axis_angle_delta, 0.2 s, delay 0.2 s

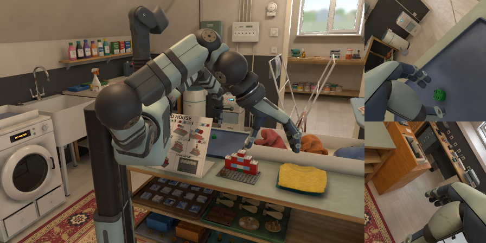R 435 -355 442, 0 0 -100, 100 0 0, 81, tips 13 -10 103, 18 89 104, 3 90 105, -11 90 102. L 332 724 128, -2 -1 -100, -8 -100 1, 44, tips 13 -11 104, 20 -67 106, 5 -68 106, -8 -34 55. Base. Camera 311 -975 701, -12 94 -31, 99 12 -2

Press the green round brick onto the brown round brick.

right position: 0.0 0.0 0.0; rotation: -0.99 0.11 -0.13 0.1
left position: -3.1 5.8 -5.2; rotation: -0.05 -0.06 1.00 2.8; gripper: 4.4; thumb: 0.0 0.0 0.0; index: 0.0 0.0 0.0; middle: 0.0 0.0 -0.1; ring: 0.0 0.0 -0.1
base: 0.0 0.0 0.0
